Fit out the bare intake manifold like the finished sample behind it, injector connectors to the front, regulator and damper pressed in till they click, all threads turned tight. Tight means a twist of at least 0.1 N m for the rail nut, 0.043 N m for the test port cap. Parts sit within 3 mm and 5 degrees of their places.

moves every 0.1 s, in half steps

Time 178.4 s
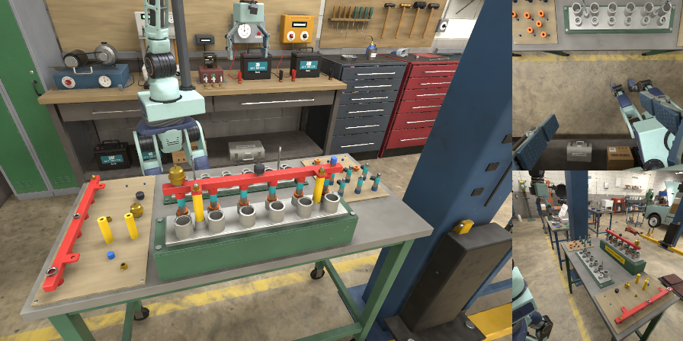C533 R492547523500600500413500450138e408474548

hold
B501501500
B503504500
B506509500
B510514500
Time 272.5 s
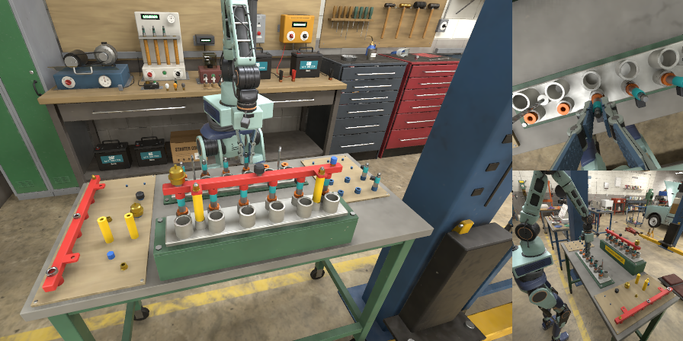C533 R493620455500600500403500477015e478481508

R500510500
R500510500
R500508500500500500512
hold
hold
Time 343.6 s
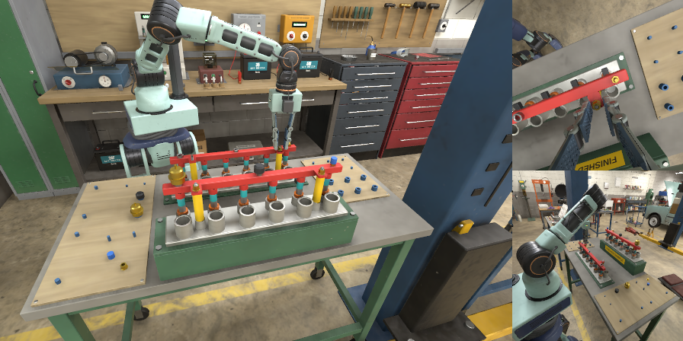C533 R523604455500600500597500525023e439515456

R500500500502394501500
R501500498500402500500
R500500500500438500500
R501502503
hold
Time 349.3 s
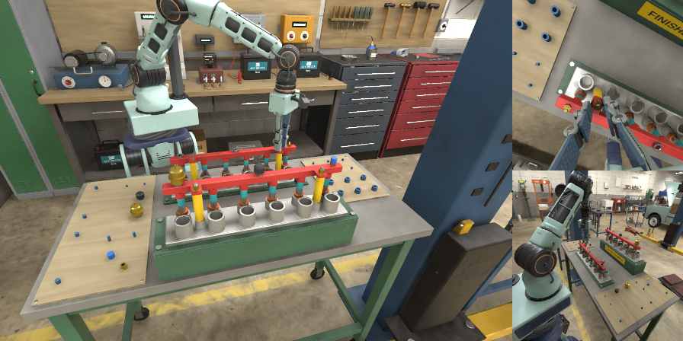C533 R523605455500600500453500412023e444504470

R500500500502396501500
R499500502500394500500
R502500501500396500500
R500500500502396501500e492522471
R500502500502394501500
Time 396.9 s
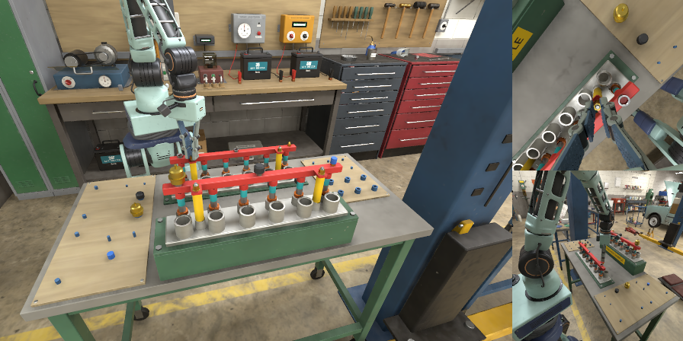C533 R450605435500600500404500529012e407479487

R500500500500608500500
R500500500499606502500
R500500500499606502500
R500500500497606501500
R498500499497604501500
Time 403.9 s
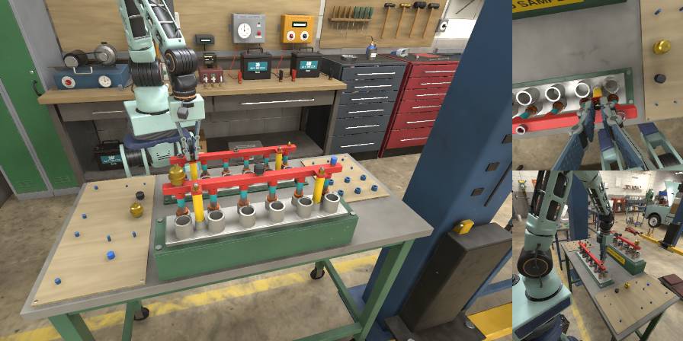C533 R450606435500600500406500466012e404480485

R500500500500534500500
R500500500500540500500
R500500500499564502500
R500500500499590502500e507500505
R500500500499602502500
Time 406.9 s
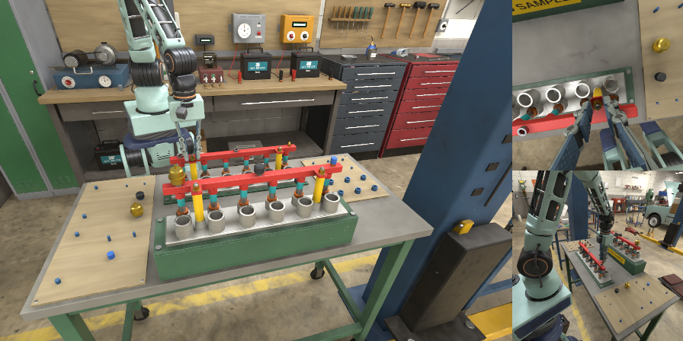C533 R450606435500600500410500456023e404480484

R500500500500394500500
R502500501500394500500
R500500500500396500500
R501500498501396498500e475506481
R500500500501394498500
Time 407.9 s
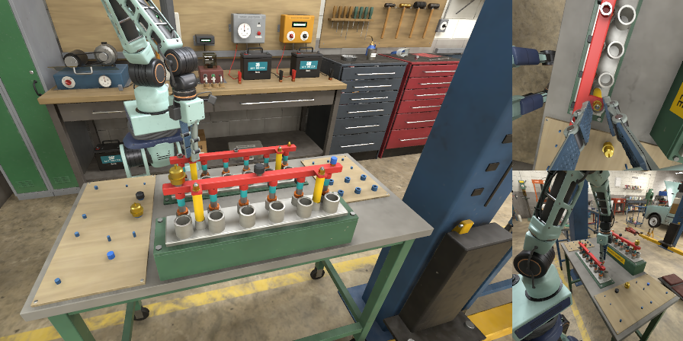C533 R450606435500600500579500438023e392484475

R500500500500394500500
R500500500500396500500
R500500500500402500500
R500500500500438500500
R500500500500480500500
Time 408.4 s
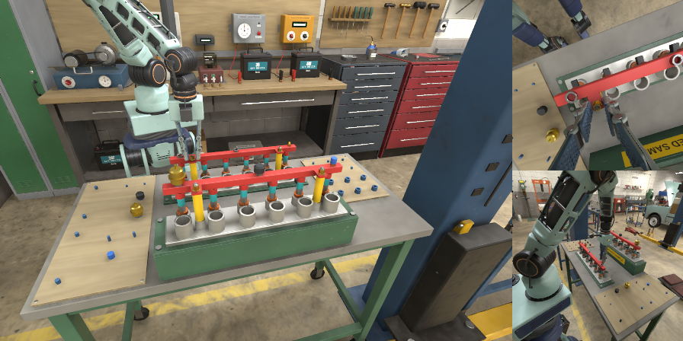C533 R450606435500600500598500517023e384489468

hold
R500500500500500500484
hold
hold
hold
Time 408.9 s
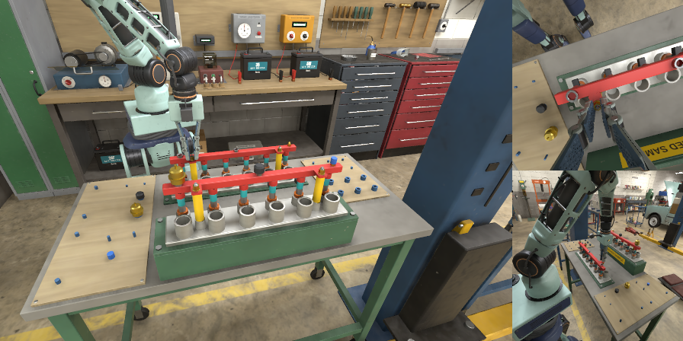C533 R449606435500600500598500521013e384489468

R502500501
hold
R502500501500508500495
R502500501500546500500
R502500501500586500500
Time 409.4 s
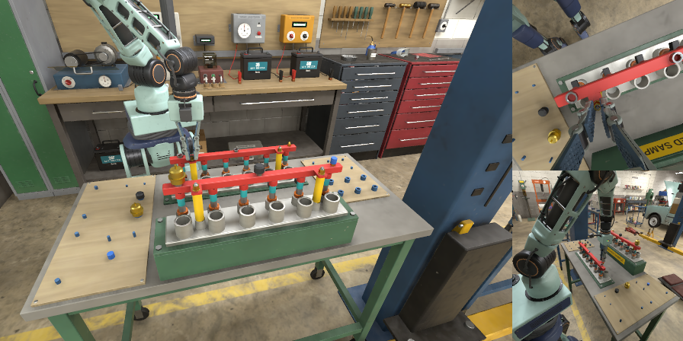C533 R449606435500600500600500507012e386488469

R502500501500604500500
R502500501500606500500
R502500501500606500500
R502500501499604502500e526490521
R500500500499604502500
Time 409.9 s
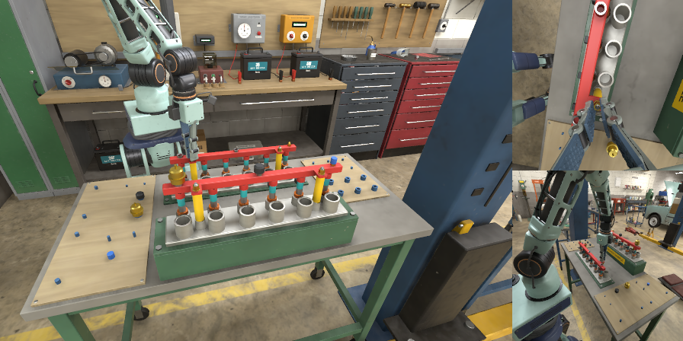C533 R449606435500600500568500427012e394483476

R500500500500608500500
R500502500500604500500
R500502500499604502500
R500502500499606502500
R500502500499608502500
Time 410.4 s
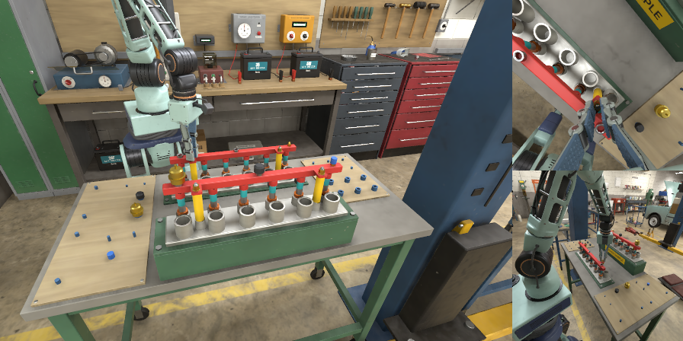C533 R450606435500600500465500406012e400481482

R500502500500606500500
R500502500500604500500
R500502500499604502500e512498507
R500502500499606502500
R500502500500606500500
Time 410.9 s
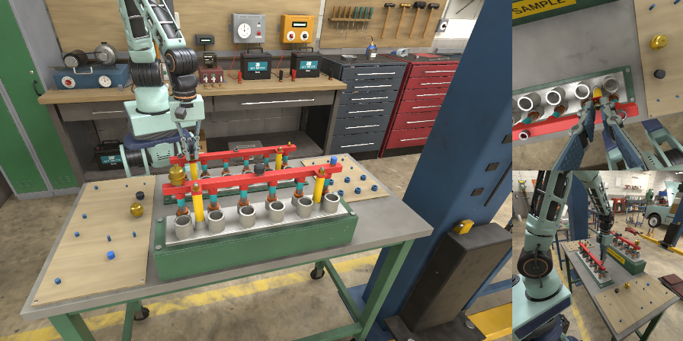C533 R450606435500600500402500480012e405480485

R500502500500606500500
R500502500500604500500
R500502500499608502500
R500502500499606502500
R500502500499604502500
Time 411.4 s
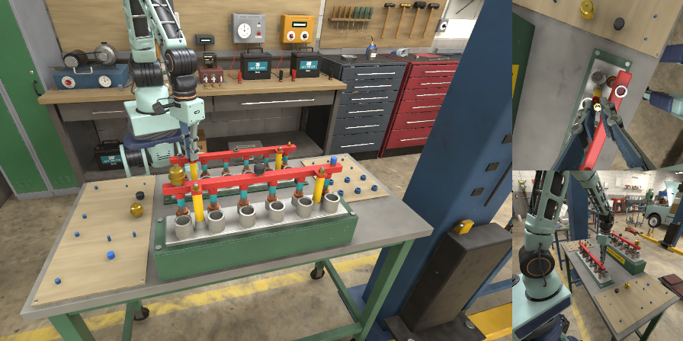C533 R450606435500600501431500572012e409479488

R500502500499606502500
R500502500499606502500
R500502500497606501500e507498505
R500500500497598501500
R498500499500558500500
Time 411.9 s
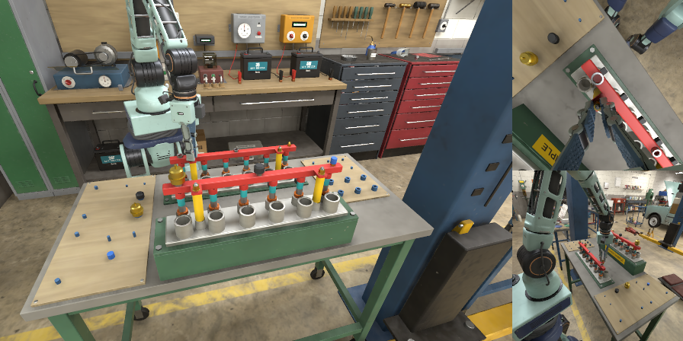C533 R450606435500600500523500597012e412479490

R498500499500520500500
hold
hold
R500500500500454500511
R500500500500410500500
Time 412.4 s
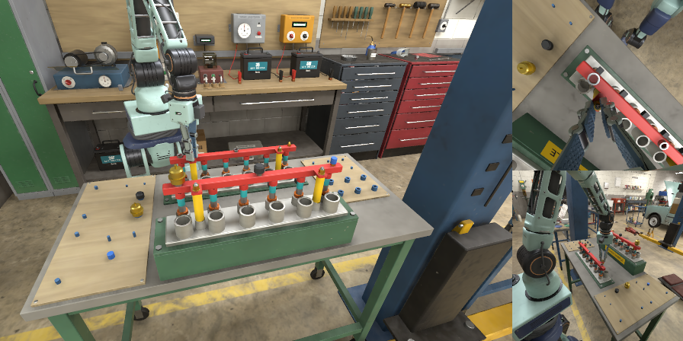C533 R450606435500600500518500598014e412479490

R500500500500394500500
R500500500501396498500
R500502500503394499500
R500502500502394501500
R503500499500394500500
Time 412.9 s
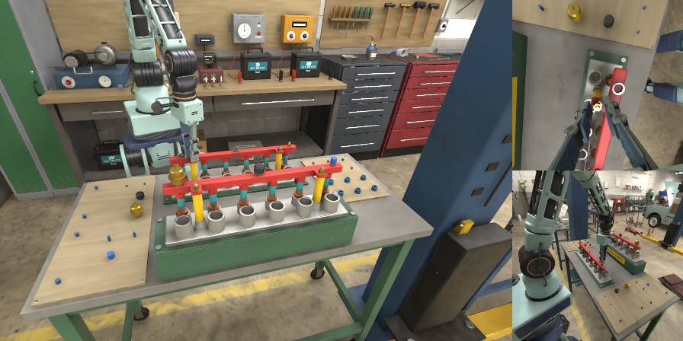C533 R450606435500600501427499568023e409479487

R502498501501394498500
R500500500501396498500
R500502500500394500500e482504486
R500500500500394500500
R500500500500396500500
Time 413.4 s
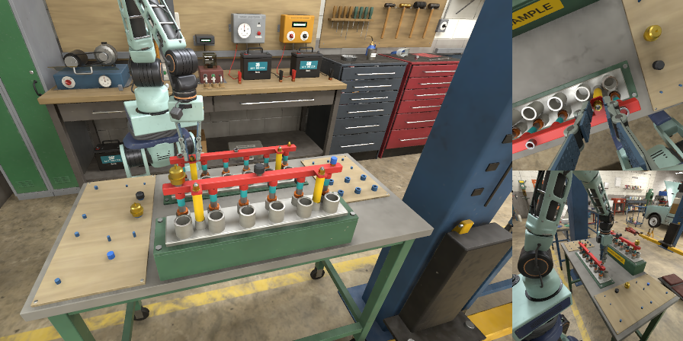C533 R450606435500600500401500484023e404480485

R500500500502394501500
R500500500502396501500
R500500500501396498500
R500500500501394498500
R500500500500396500500e477506482
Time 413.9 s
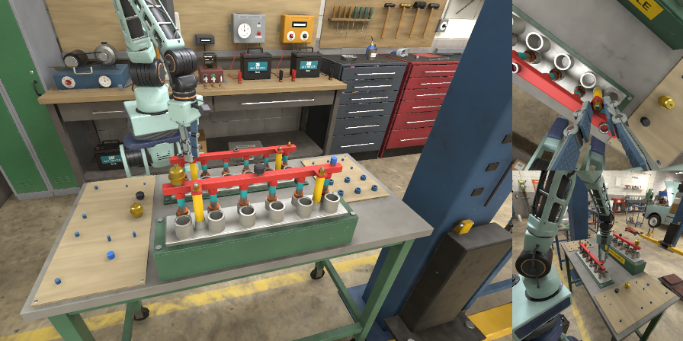C533 R450606435500600500470500405023e400481481

R500500500500394500500
R500500500501396498500
R502500501501394498500
R500502500500396500500
R500500500500396500500
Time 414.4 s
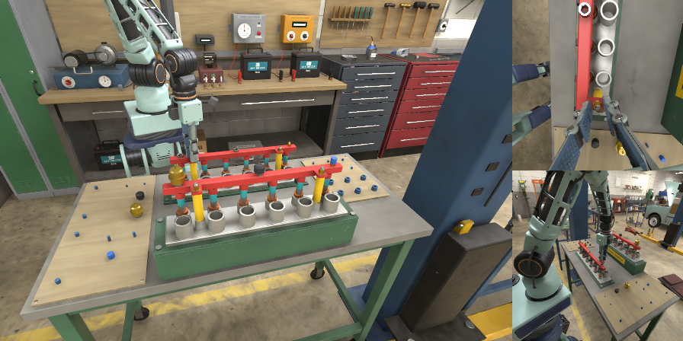C533 R450606435500600500564500423023e394483476

R502500501500392500500
R500500500500396500500e465520468
R500500500501394498500
R500500500501404498500
R500500500500440500500
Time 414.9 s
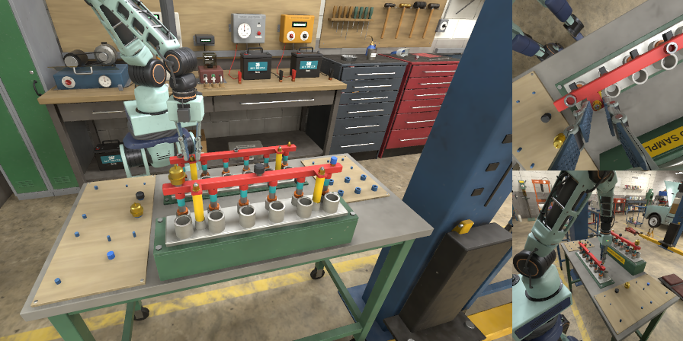C533 R450606435500600500599500512023e385488468

hold
hold
R500502500500500500484
hold
hold
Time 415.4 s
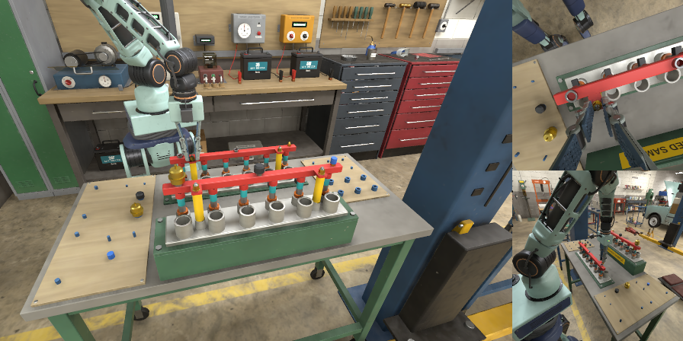C533 R450606435500600500598500521018e384489467

R502500501
hold
hold
R502498501500508500500
R502500501500546500500
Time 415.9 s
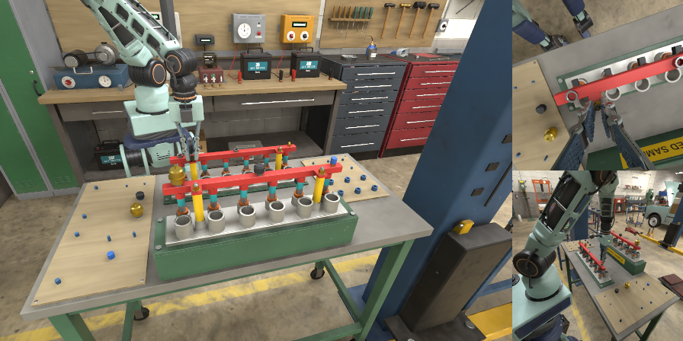C533 R449606435500600500598500521012e384489468

R502500501500586500500
R502500501500604500500
R502500501500604500500
R502500501499604502500
R502500501499604502500
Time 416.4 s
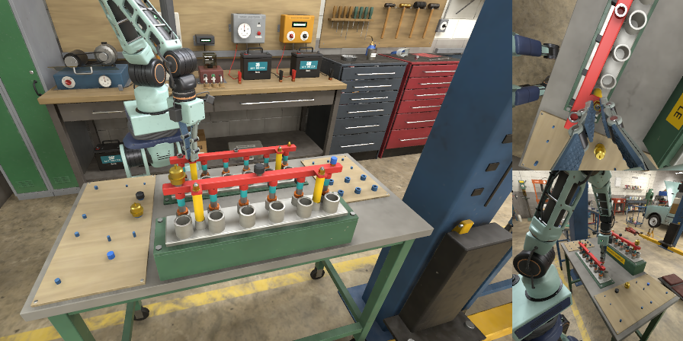C533 R449606435500600501581500442012e393484475

R502500501499606502500
R502500501499608502500
R502500501499608502500e519492517
R502500501500604500500
R500500500500604500500
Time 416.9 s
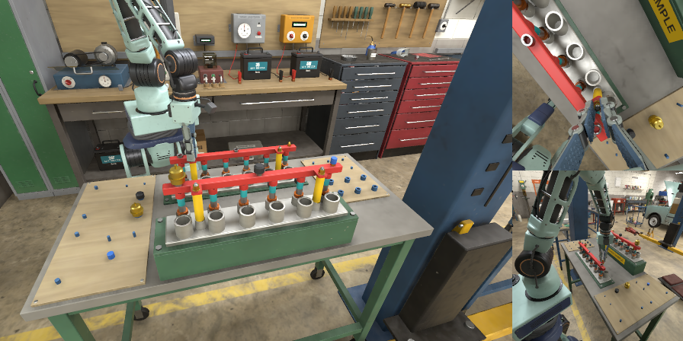C533 R449606435500600500493500400012e399481480

R500500500500604500500
R500500500499606502500
R500500500499604502500
R500500500499604502500
R500500500500606500500
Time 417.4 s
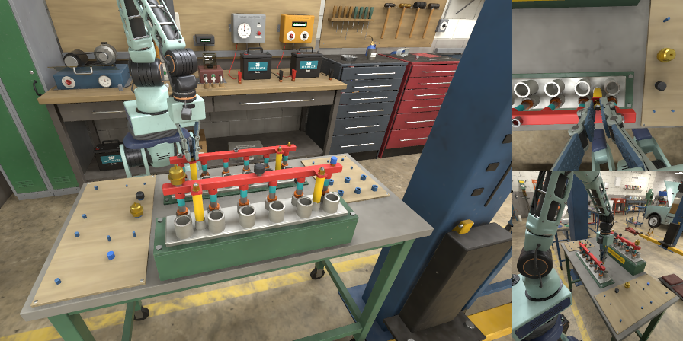C533 R450606435500600501408500461012e405480484

R500500500499606502500
R500500500499604502500
R500500500497604501500e508498508
R500500500497604501500
R498500499500604500500
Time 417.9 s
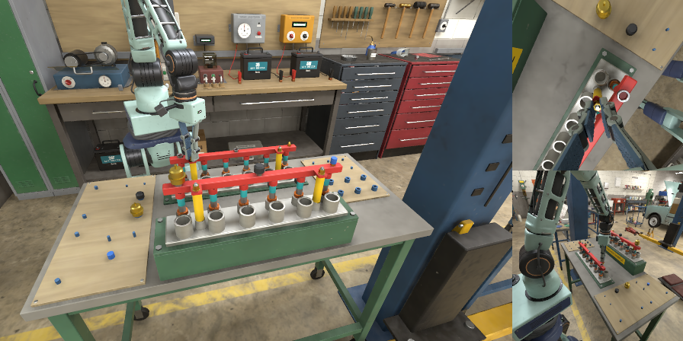C533 R450606435500600500418500557012e408479487

R498500499500604500500
R498500499499604502500
R498500499499606502500
R498500499499604502500
R498500499499598502500
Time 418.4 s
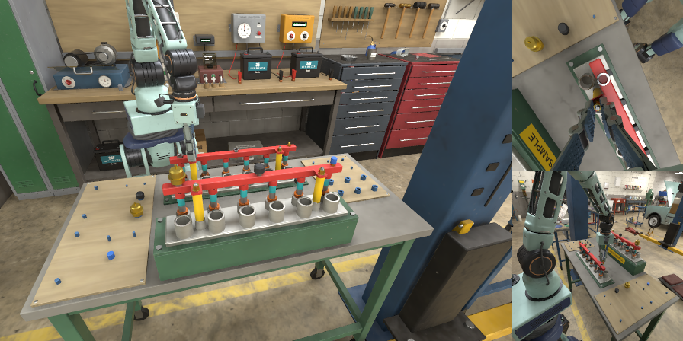C533 R450606435500600501504499600012e412479489

R498500499499562502500
R498500499499522502500
hold
hold
R498500499500454500511
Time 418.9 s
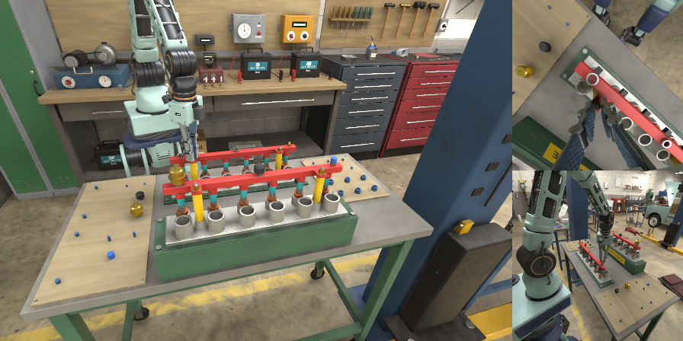C533 R450607435500600501531499595012e413479490

R498500499500410500500
R500500500500394500500
R502500501500392500500
R502500501500392500500e481502488
R500500500501394498500
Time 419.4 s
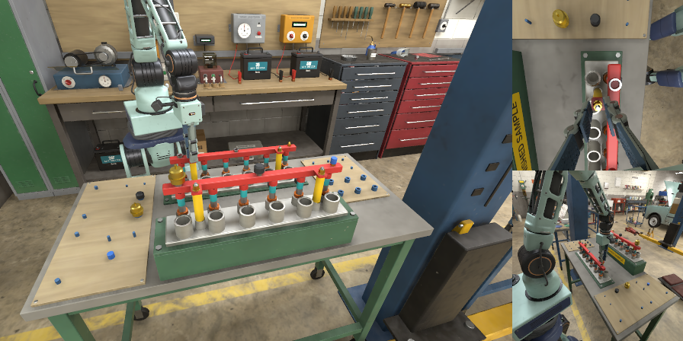C533 R450606435500600500450500587023e409479488

R498500499503394499500
R500500500502394501500
R502500501500394500500
R500500500501396498500
R500500500501396498500
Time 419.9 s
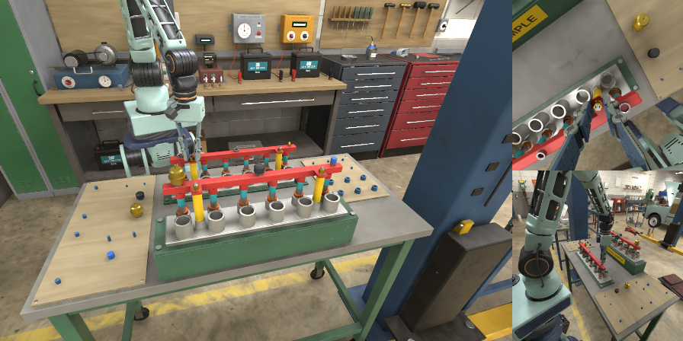C533 R450606435500600500400500503023e406480485

R500500500500396500500
R500500500500396500500
R500500500500396500500
R500500500500396500500e479506483
R501500503502392501500
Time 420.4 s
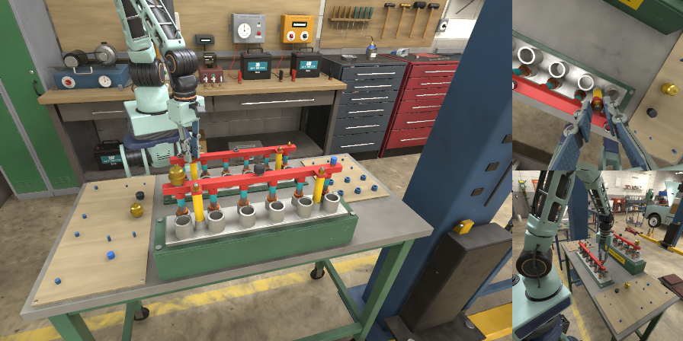C533 R450606435500600500443500418023e401481482

R500500500503396499500
R501500498501394498500
R500500500500396500500
R499500502500396500500
R500500500501396498500
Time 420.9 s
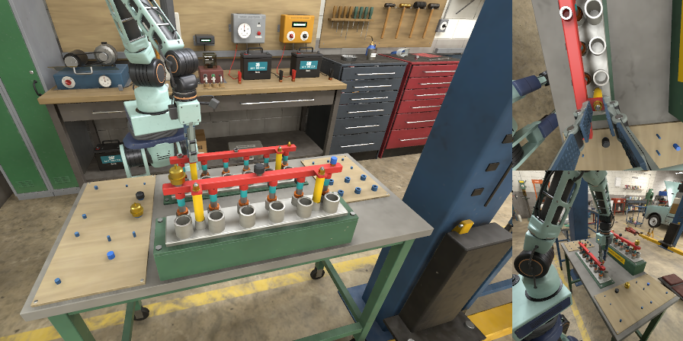C533 R450606435500600500549500413023e395483477

R500500500501396498500e469514474
R502502501500396500500
R500502500500396500500
R500500500501396498500
R500500500501402498500
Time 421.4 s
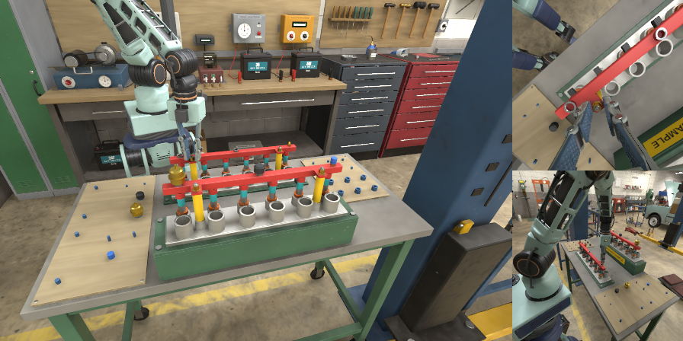C533 R450606435500600500600500494023e387487470

R500500500500438500500
hold
R502500501
R500500500500502500484
hold
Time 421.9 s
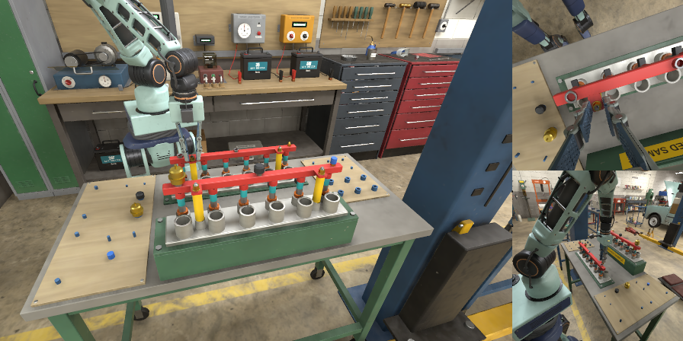C533 R450606435500600500598500521023e385489468

hold
hold
hold
hold
R502500501500506500495
